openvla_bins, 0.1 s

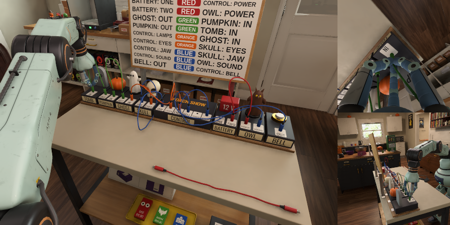R -361 -136 895, 0 71 70, 11 -70 71, 0, tips 0 -9 146, 5 3 147, -9 5 147. Base. Camera 491, 0 -83 -56

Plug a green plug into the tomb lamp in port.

128 129 129 128 128 128 0 128 128 128 128 128 128 128 128 128 128 128 128
